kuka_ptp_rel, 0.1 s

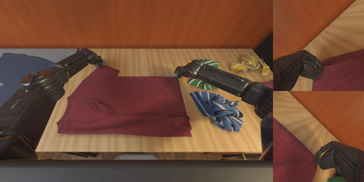R joints 61 50 -81 88 41 -49 54, 599 -257 811, 1 0 -100, 100 0 1, 0, tips 14 41 101, 19 51 106, 1 46 104, -11 42 102, -23 44 92. L joints 68 23 -84 38 62 -38 29, 716 251 793, 0 0 -100, -100 -5 0, 0, tips 14 -39 102, 18 -50 105, 3 -47 104, -11 -44 102, -24 -45 92. Torso joints 713. Base. Head 0 56. Camera 124 -1 1371, 56 0 -83, 0 -100 0

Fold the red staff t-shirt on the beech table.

R: PTP_REL {A1 0.01, A2 0.06, A3 0.02, A4 0.26, A5 -0.09, A6 -0.17, A7 0.15}
L: PTP_REL {A1 0.10, A2 0.61, A3 -0.16, A4 1.24, A5 -0.51, A6 -0.34, A7 0.90}
